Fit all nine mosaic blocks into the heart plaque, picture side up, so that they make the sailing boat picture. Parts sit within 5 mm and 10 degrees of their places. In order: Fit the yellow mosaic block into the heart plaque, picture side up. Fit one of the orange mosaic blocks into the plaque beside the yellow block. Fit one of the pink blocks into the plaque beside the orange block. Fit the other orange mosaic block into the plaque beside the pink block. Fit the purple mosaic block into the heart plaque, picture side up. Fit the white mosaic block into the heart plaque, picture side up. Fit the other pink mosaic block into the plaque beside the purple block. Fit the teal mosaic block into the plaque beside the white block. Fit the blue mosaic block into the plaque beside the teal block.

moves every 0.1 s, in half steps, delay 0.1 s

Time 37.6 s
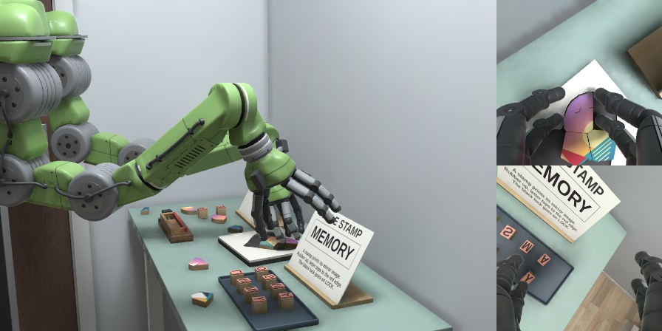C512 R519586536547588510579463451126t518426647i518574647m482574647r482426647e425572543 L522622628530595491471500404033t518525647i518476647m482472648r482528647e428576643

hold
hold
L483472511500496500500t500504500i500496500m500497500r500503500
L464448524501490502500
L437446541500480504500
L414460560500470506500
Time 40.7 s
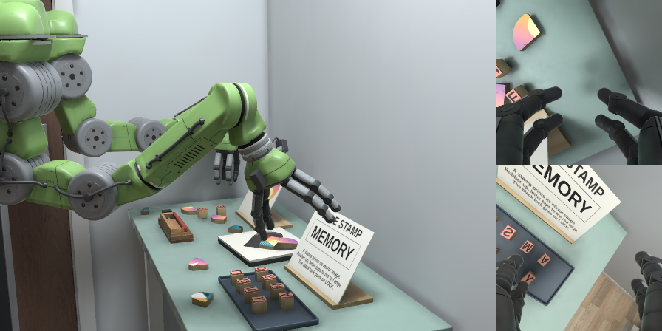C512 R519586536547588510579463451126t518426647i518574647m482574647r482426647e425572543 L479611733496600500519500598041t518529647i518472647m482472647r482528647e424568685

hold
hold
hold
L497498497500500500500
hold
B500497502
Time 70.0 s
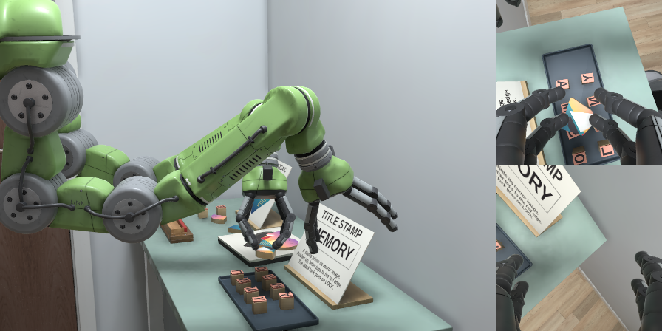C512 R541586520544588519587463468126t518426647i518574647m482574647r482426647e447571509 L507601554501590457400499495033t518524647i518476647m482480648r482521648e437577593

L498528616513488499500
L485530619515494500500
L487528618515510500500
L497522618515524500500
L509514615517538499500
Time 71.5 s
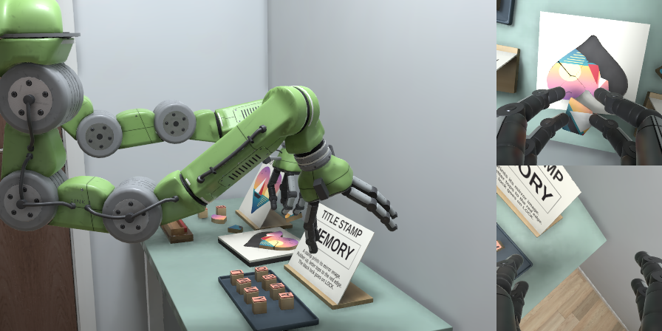C512 R541586520544588519587463468126t518426647i518574647m482574647r482426647e447571509 L519607635486599493460500591033t518524647i518476647m482480648r482521648e452549620

L480502534502598506500e500504500
Re503500501 L473504524503596507500e490510491
Re503504501 L470506517504596509500e480518484
L464510508506596510500
L464510502509596511500e458536472
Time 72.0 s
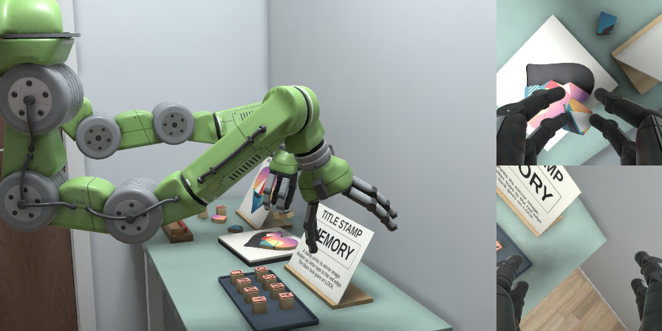C512 R541586520544588519587463468126t518426647i518574647m482574647r482426647e448572509 L514608644481598510545500589033t518524647i518476647m482480648r482521648e450551620

L463514500511594511500
L464516498512592508500
L466518497511588506500
L468522496510580504500
L474526496510560502500
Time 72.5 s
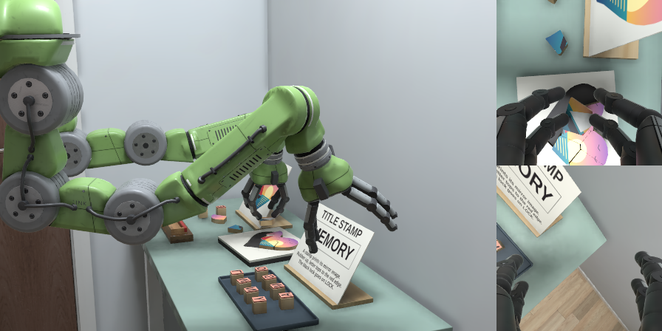C512 R541586520544588519587463468126t518426647i518574647m482574647r482426647e448572509 L505612644492595532597500524033t518524647i518476647m482480648r482521648e434562612

L483528496506540500500
L491518499503520501500
hold
L498500501500500500500
hold
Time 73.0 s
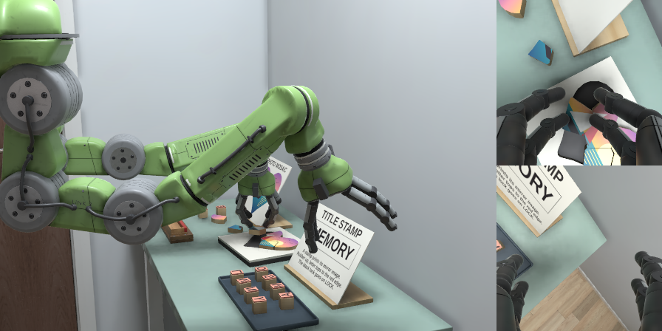C512 R541586520544588519587463468126t518426647i518574647m482574647r482426647e448572509 L502617644503593537600501491033t518524647i518476647m482480648r482521648e424568609

L497498499
L497500499
L497506499
L497510499
L497512499
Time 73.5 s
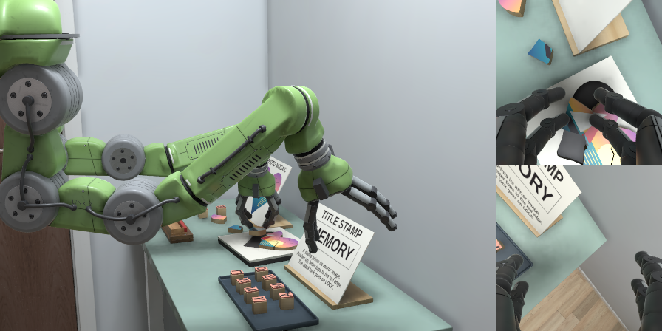C512 R541586520544588519587463468126t518426647i518574647m482574647r482426647e448572509 L502618644503593537600500492033t518524647i518476647m482480648r482521648e424568609

L500510500
L504506498
L502504499
L499504498
L498504501
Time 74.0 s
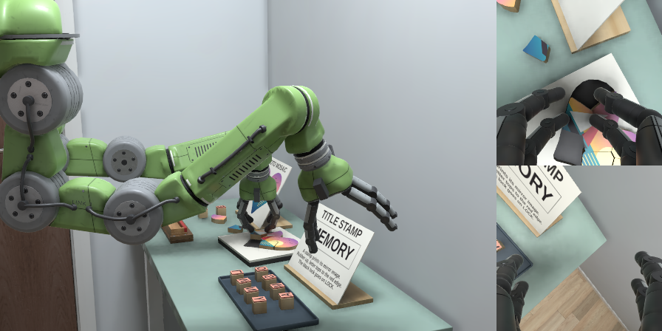C512 R541586520544588519587463468126t518426647i518574647m482574647r482426647e448572509 L502620644503593537600500492033t518524647i518476647m482480648r482521648e424569609

hold
L497500503
hold
hold
hold
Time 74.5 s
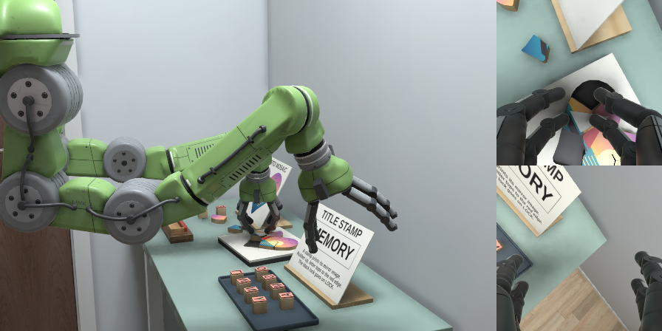C512 R541586520544588519587463468126t518426647i518574647m482574647r482426647e448572509 L502621644503593537600500492033t518524647i518476647m482480648r482521648e424570609

Lm500494500r500503500
Lm500491500r500505500
Lm500488500r500506500
Lm500495500r500504500
Lm500502499r500500499
hold
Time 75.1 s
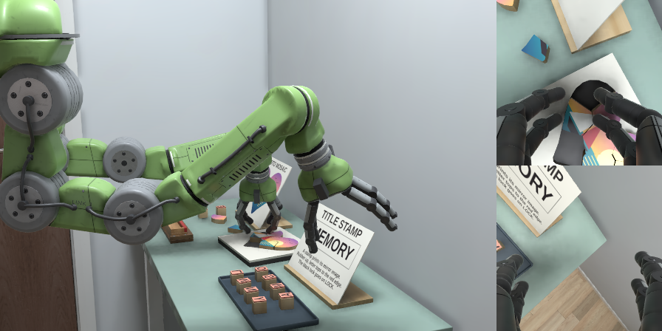C512 R541586520544588519587463468126t518426647i518574647m482574647r482426647e448572509 L502621644503593537600500492033t518524647i518476647m482470648r482525648e424570609

Lm500504499
hold
hold
R498494501e498490501 L497494499
R498484501e498480501 L497484499
R496468500e500468500 L497468499e500468500
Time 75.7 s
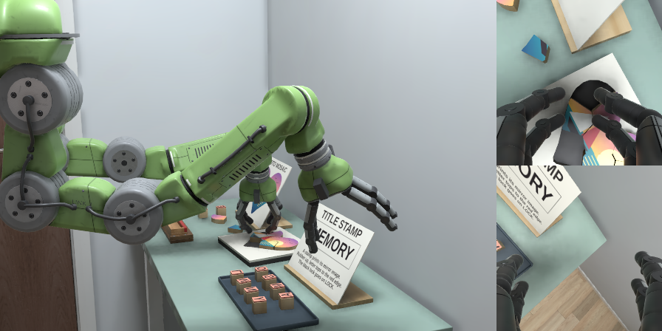C512 R541586520544588519587463468126t518426647i518574647m482574647r482426647e448571509 L502621644503593537600500492033t518524647i518476647m482475647r482524647e424569609

R496456500e502456499 L496456502e501456502
R497444499e503444501 L498444501e501446502
R498438501e504442500 L498440501e503444501
R498438501e506446500 L497440499e503446501
R498446501e504450500 L498446501e503450501
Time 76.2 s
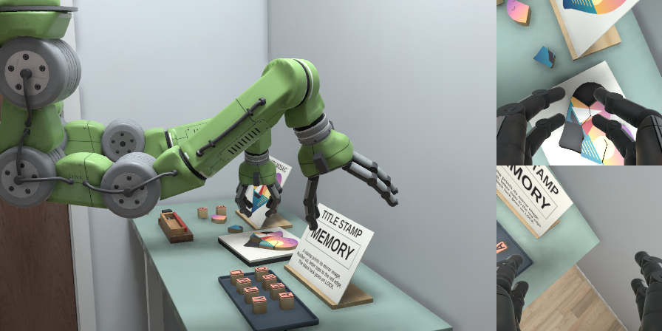C512 R541574520544588519587463468126t518426647i518574647m482574647r482426647e448559509 L502608644503593537600500492033t518524647i518476647m482475647r482524647e424557609

R498450501e503452501 L498452501e503454501
R498458501e500456500 L498458501e501456502
R497468499e498464501 L497468499e500462500
hold
hold
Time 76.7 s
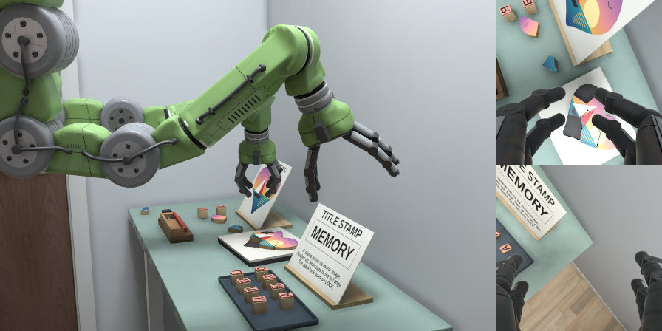C512 R541562520544588519587463468126t518426647i518574647m482574647r482426647e448547509 L503596644503593537600500492033t518524647i518476647m482475647r482524647e424545609

hold
R498496501
hold
L495498504
L482502525500488500500
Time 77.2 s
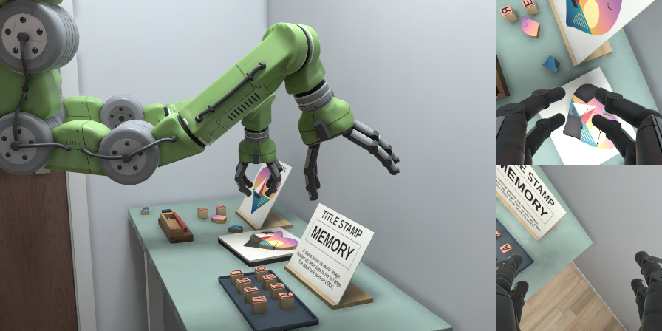C512 R541561520544588519587463468126t518426647i518574647m482574647r482426647e448547509 L503596644503593537600500492033t518524647i518476647m482475647r482524647e424545609

L467510551502470499500
L453518578502454499500
L443524597502444499500
L438530606504438500500
L437534604505436502500
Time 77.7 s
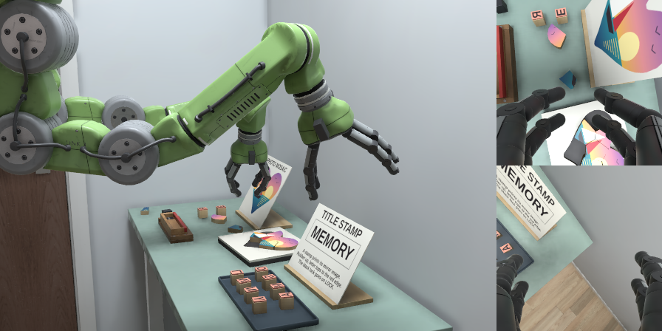C512 R541561520544588519587463468126t518426647i518574647m482574647r482426647e448547509 L493600659492592537598500522033t518524647i518476647m482475647r482524647e424546615

L438536602503438503500
L439536599503438501500
L443540591504442500500
L450542582504448500500
L464544558503464501500
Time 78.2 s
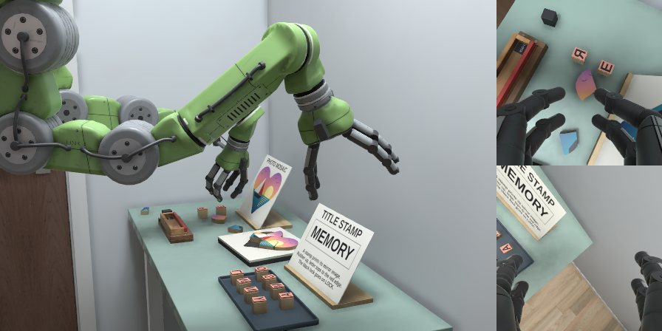C512 R541561520544588519587463468126t518426647i518574647m482574647r482426647e447547509 L477610685471591529570500572033t518524647i518476647m482475647r482524647e428547629

L481542532503480501500
L491528510502492499500
hold
L498498496
hold
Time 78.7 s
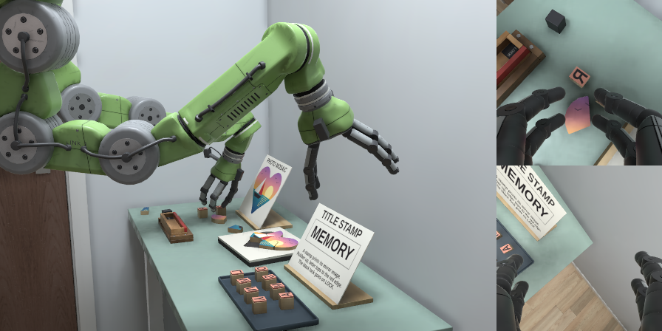C512 R541561520544588519587463468126t518426647i518574647m482574647r482426647e447547509 L471619694465591523555500584033t518524647i518476647m482475647r482524647e430549636

hold
hold
hold
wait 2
R497498499 L498512496
L498526496498498501500
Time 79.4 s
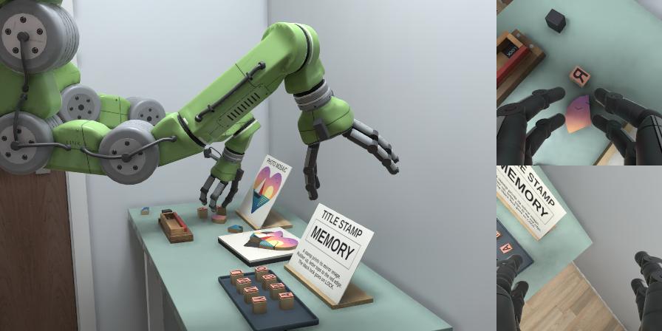C512 R541561520544588519587463468126t518426647i518574647m482574647r482426647e447547509 L471619694465591524555499583033t518524647i518476647m482475647r482524647e430549636

L498528496
L499518498
L497510499
L497500499
hold
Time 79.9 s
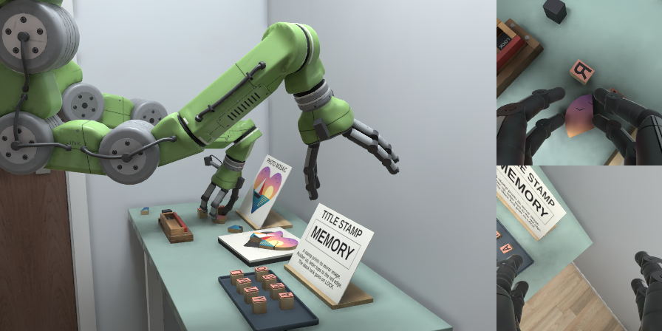C512 R541561521544588519587463468126t518426647i518574647m482574647r482426647e448547509 L472625693464591523554501584033t518524647i518476647m482475647r482524647e432550637

hold
hold
hold
Lm500509500r500492500
hold
hold
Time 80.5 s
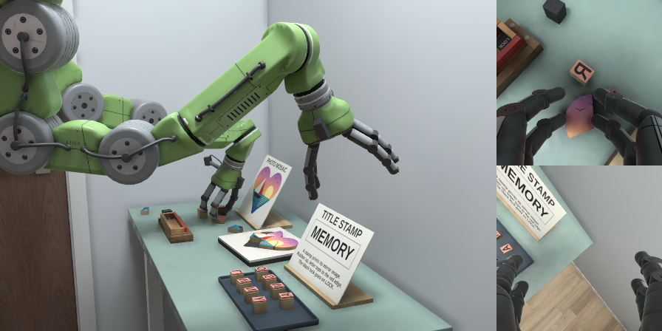C512 R541561521544588519587463468126t518426647i518574647m482574647r482426647e448547509 L472625693465591523555500584033t518524647i518476647m482479647r482521647e431550636

Lm500507499r500493499
Lm500510497r500490497
Lm500513495r500487495
Lm500516494r500484494
Lm500518493r500482493
Lm500519493r500481493
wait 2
L497498499
L497496499
L497490499
L498482501
L499470498
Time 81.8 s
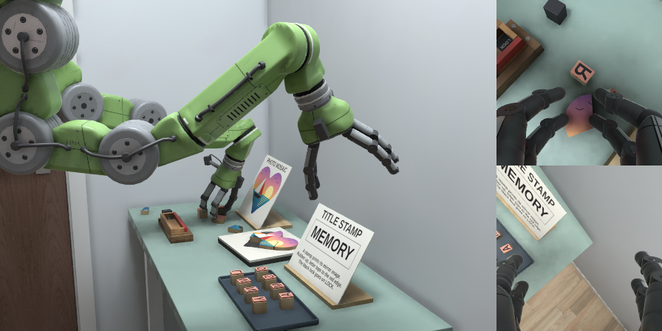C512 R541561521544588519587463468126t518426647i518574647m482574647r482426647e448547509 L471624693465591523555500584033t518524647i518476647m482480648r482520648e431550636

L498460496501502502500e501480497
L501444493501506502500
L507430486501514502500
L517422469501534502500
L528416452503554503500
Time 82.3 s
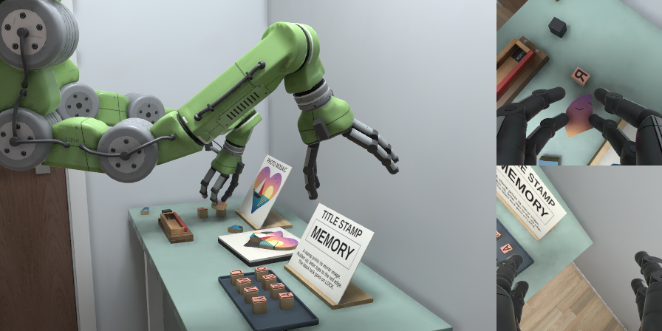C512 R541561521544588519587463468126t518426647i518574647m482574647r482426647e447546509 L472612692465590525559500581033t518524647i518476647m482480648r482520648e430546634

L533428439503568503500
L537446433502576504500
L541464431501582502500
L541474431500582500500
L543484432500584500500
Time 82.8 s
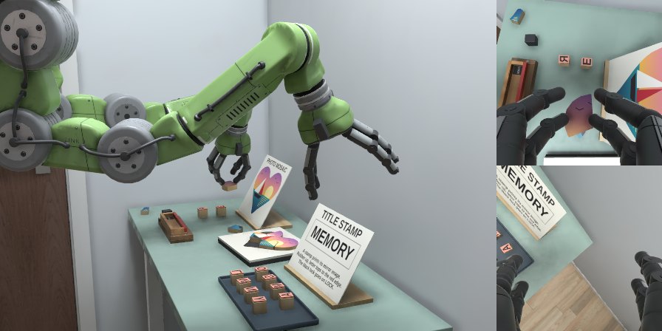C512 R541561520544588519587463468126t518426647i518574647m482574647r482426647e447546509 L484595675489589544597500524033t518524647i518476647m482480648r482520648e418546617

L546494433498584501500
L548506432498584501500
L551516435497584499500
L554536443497582499500
L554554452497576499500
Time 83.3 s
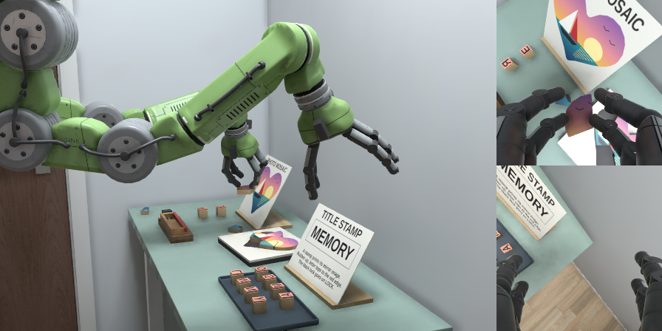C512 R541561520544588519587463468126t518426647i518574647m482574647r482426647e447546509 L496595659519590540590501456033t518524647i518476647m482480648r482520648e411549612

L548572465496564502500
L541582479496550502500
L526574489497532499500
L511556495497516499500
L500530500497506499500
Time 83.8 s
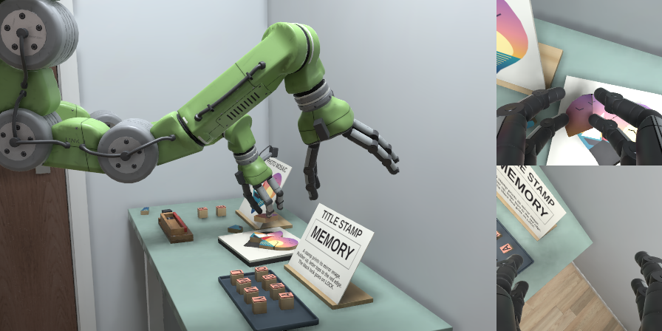C512 R541561520544588519587463468126t518426647i518574647m482574647r482426647e447546509 L509614650535591523554501416033t518524647i518476647m482480648r482520648e413555613

L498510501499502498500
hold
hold
L502502504494502511500
L504508505487504521500
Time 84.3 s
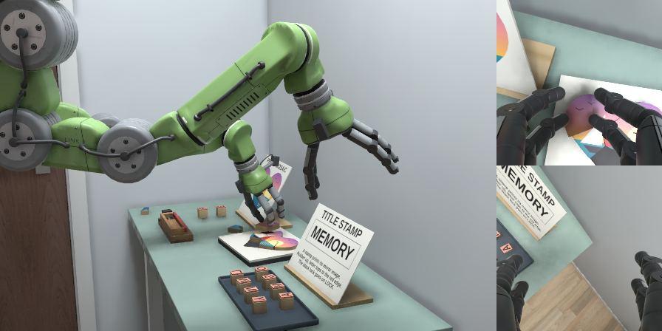C512 R541561520544588519587463468126t518426647i518574647m482574647r482426647e447546509 L510617650536591522552500415033t518524647i518476647m482480648r482520648e413556613

L506508504491502515500
L500512500496500506500
L496508495
L495504493
L496504495
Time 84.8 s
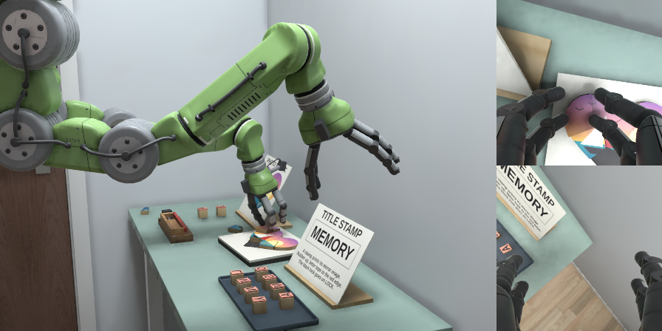C512 R541561521544588519587463468126t518426647i518574647m482574647r482426647e447546509 L510620650527595516551500414033t518524647i518476647m482480648r482520648e420553616

L497504499
L500504500
L501502502
hold
hold
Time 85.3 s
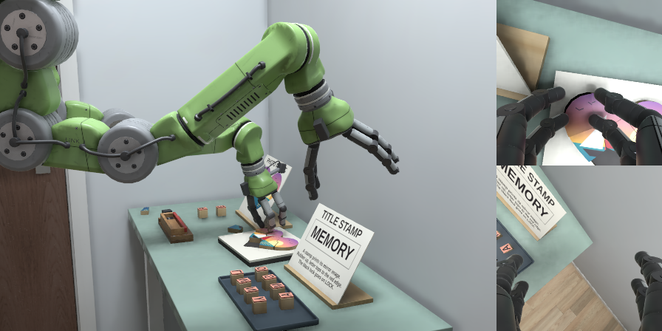C512 R541561520544588519587463468126t518426647i518574647m482574647r482426647e447546509 L510621650527595516551500414033t518524647i518476647m482480648r482520648e420554616

hold
hold
Lm500495500r500505500
Lm500492500r500508500
Lm500490500r500510500
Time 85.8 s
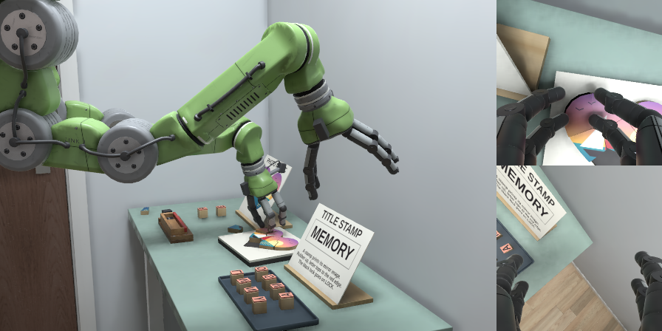C512 R541561520544588519587463468126t518426647i518574647m482574647r482426647e447546509 L510621650527595516551500414033t518524647i518476647m482479648r482520648e420554616

Lm500495500r500505500
Lm500501499r500499499
hold
Lm500503499
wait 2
L491472504500496500500t500497500i500505499m500505499r500495499
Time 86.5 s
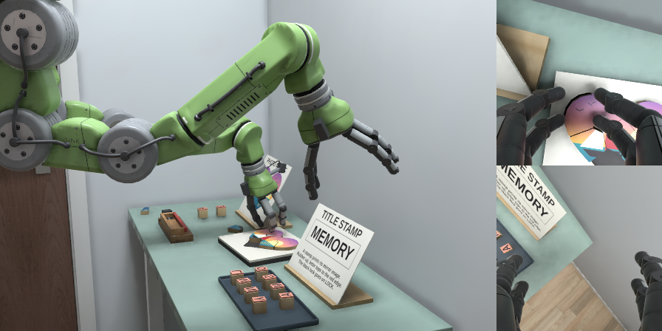C512 R541561520544588519587463468126t518426647i518574647m482574647r482426647e447546509 L510621650527595516551500414033t518524647i518476647m482475647r482525647e420554616

L480446508500490500500t500487495i500519493m500519493r500480493
L457438522502478499500t500496499i500506499m500506499r500494499
L435444536507464495500t500501501i500497501m500498501r500502501
L424464547514456486500t500506503
L426490557520452481500i500494502
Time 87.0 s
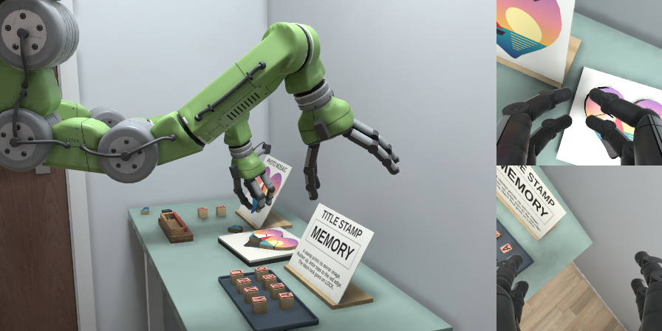C512 R541561520544588519587463468126t518426647i518574647m482574647r482426647e447546509 L500608656527593524567500426021t518520646i518482645m482482645r482518646e413552614

L440524564518450486500
L460548564510452494500
L480554545504466498500
L492546523500484500500
L497526508
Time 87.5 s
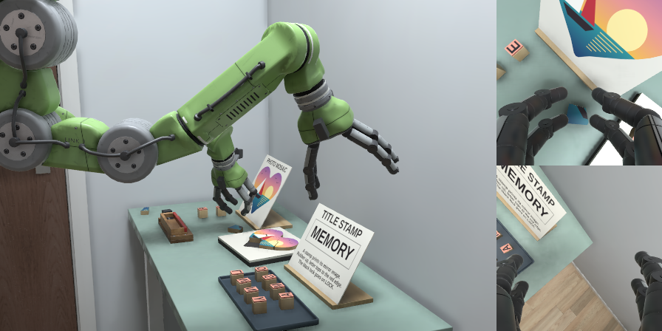C512 R541561520544588519587463468126t518426647i518574647m482574647r482426647e447546509 L489617670521588542589500455027t518522647i518478647m482479646r482521646e404558613

hold
hold
hold
L497514499
L497528499
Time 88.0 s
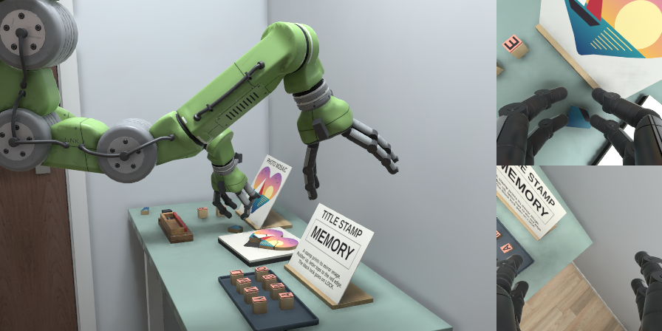C512 R541561520544588519587463468126t518426647i518574647m482574647r482426647e447546509 L489619671521588543590500456027t518522647i518478647m482479646r482521646e405559613

L497530499
L499518498
L497510499
hold
hold
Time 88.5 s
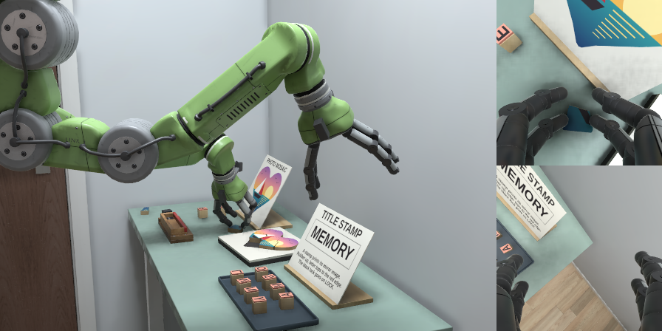C512 R541561520544588519587463468126t518426647i518574647m482574647r482426647e447546509 L489625670521588542590500456027t518522647i518478647m482479646r482521646e405561613

hold
Lm500506500r500493500
hold
Lr500494500
Lm500506500r500494500
Lm500510499r500491499
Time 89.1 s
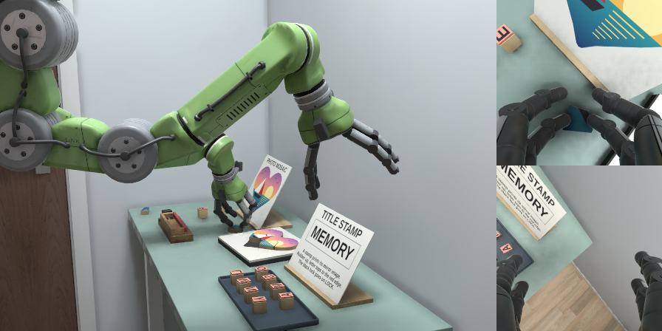C512 R541561520544588519587463468126t518426647i518574647m482574647r482426647e447546509 L489625670521588542590500456027t518522647i518478647m482482647r482518647e405561613

Lm500513499r500489498
Lm500514497r500486496
Lm500517495r500484494
Lm500516494
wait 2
L498502501500500500500
L498500501
L498498501
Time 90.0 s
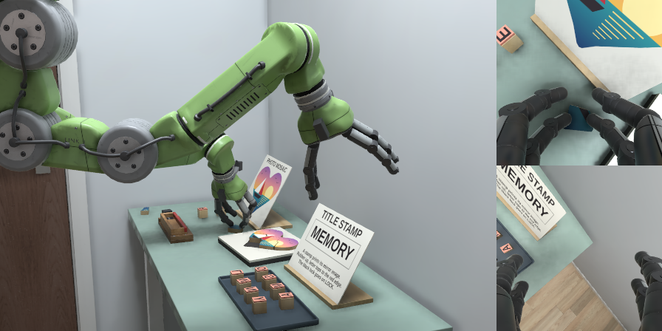C512 R541561520544588519587463468126t518426647i518574647m482574647r482426647e447546509 L489624670521588542590500456027t518522647i518478647m482483649r482518649e405561613

L498496501
L498490501
L499480498
L498458496
L501440487500498500500
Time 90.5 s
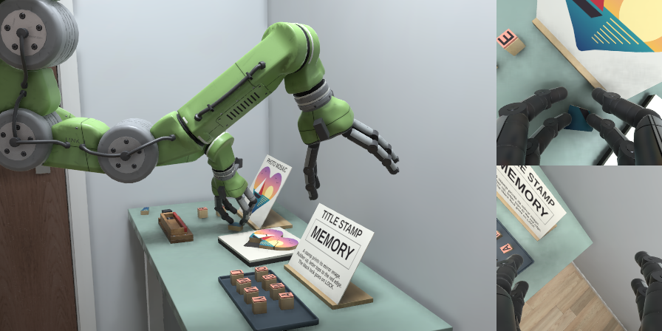C512 R541561520544588519587463468126t518426647i518574647m482574647r482426647e447546509 L489621670521588542590500456027t518522647i518478647m482483649r482518649e405560613

L512442456500488500500
L521458422500478500500
L527476400500474500500
L528492391501470502500
L528504391501468502500
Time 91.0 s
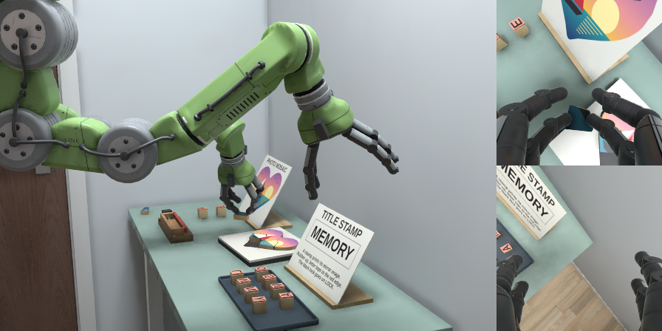C512 R541561520544588519587463468126t518426647i518574647m482574647r482426647e447546509 L493610653514588545596500471027t518522647i518478647m482483649r482518649e408557609

L527510398498468501500
L518524430497478499500
L509532464497488499500
L500524489
L497508499500500500500
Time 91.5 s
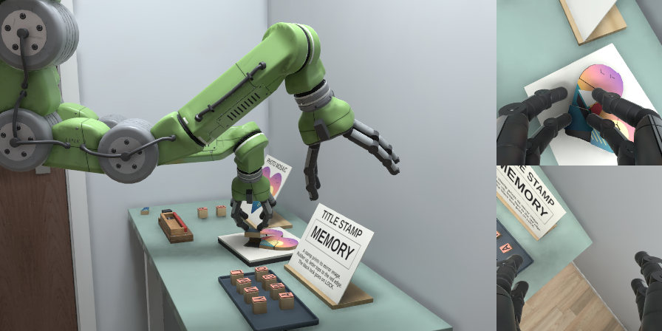C512 R541561520544588519587463468126t518426647i518574647m482574647r482426647e447546509 L499616634504588547600500491027t518522647i518478647m482483649r482518649e418556604

hold
hold
hold
hold
L498502501
L496506502
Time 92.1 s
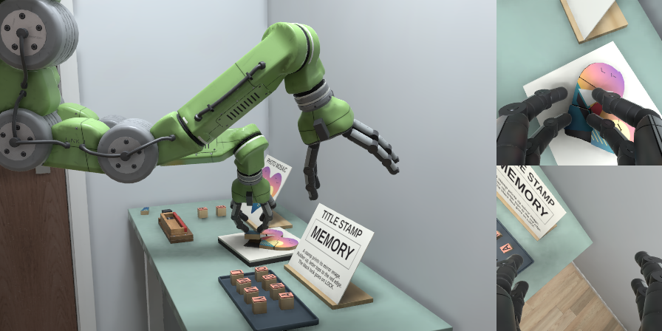C512 R541561520544588519587463468126t518426647i518574647m482574647r482426647e447546509 L498616634504588547600500491027t518522647i518478647m482483649r482518649e419556604

L496510502
L498512501500498500500
L500510500
L502506499
L502504499
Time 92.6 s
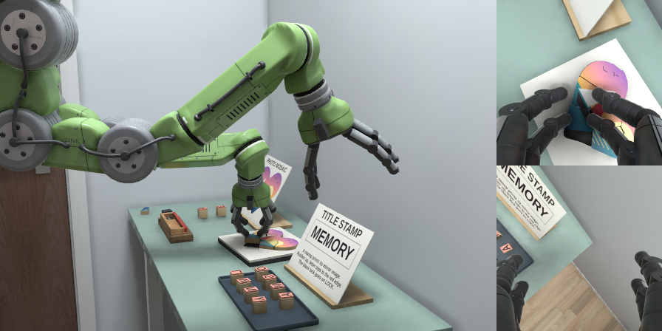C512 R541561520544588519587463468126t518426647i518574647m482574647r482426647e447546509 L499619634503588547600501491027t518522647i518478647m482483649r482518649e419557604

L500504500
L499504503
hold
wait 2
Lm500497500r500503500
Lm500495500r500505500
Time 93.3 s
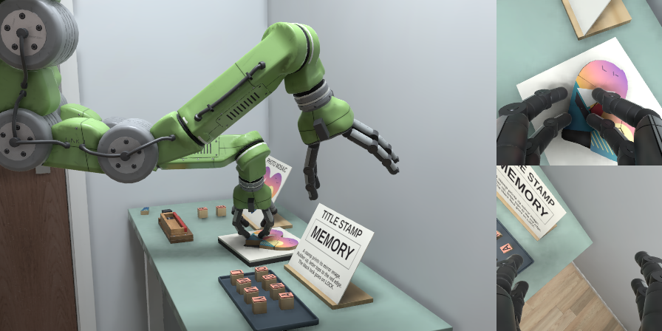C512 R541561520544588519587463468126t518426647i518574647m482574647r482426647e447546509 L499620635504588547600501491027t518522647i518478647m482483649r482518649e420557604

Lm500494500r500506500
Lm500496500r500504500
Lm500499499r500500499
Lm500501498
Lr500499498
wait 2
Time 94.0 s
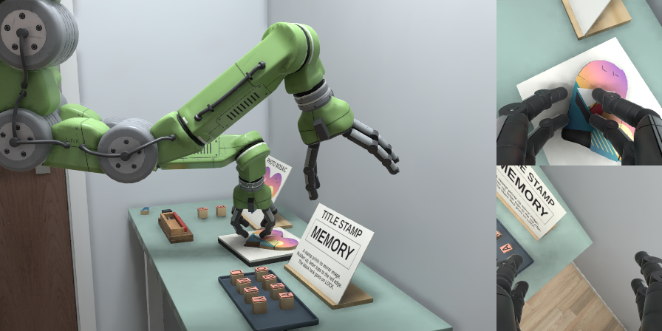C512 R541561520544588519587463468126t518426647i518574647m482574647r482426647e447546509 L499620635504588547600501491027t518522647i518478647m482479647r482521646e420557604

hold
L490468513499502498500t500494500i500505500m500506500r500495500
L477438527
L455424549498504501500t500494500i500505500
L438428569498506501500t500496499i500506499m500506498r500495499
L428440587t500487495i500519493m500519492r500482493
